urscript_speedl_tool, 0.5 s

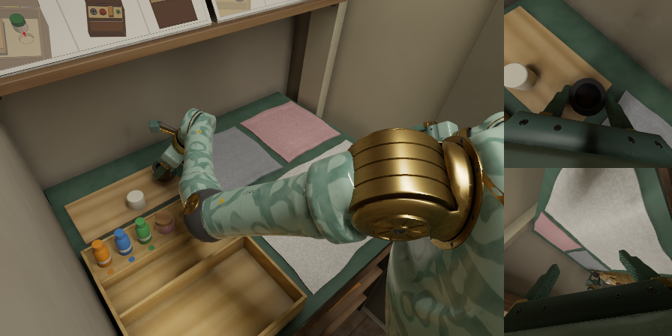R 392 525 601, -58 70 41, 5 54 -84, 110. L -220 650 682, -54 82 20, 34 0 94, 63. Base. Camera 1495, 3 69 72, 100 -4 0

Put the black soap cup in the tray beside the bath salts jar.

speedl(in_tool([0.000, 0.000, 0.000, 0.00, 0.00, 0.00]), a=5) # right
rq_move(0) # right
speedl(in_tool([-0.054, -0.079, -0.131, -0.23, -0.13, 0.35]), a=5) # left
rq_move(133) # left
set_base([0.000, 0.000, 0.000])
